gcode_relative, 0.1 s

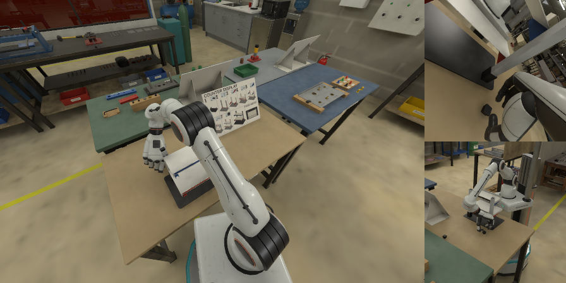R 513 343 32, 0 26 -97, -100 -2 -1, 20, tips 23 37 155, 24 96 156, 9 62 105, -14 57 94, -30 56 85. Base. Head -11 49. Camera 18 143 756, 64 -13 -76, -20 -98 0

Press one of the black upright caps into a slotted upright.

G91 G1 X1.4 Y-0.3 Z-2.0 A-0.1 B0.0 C0.5 S20.1
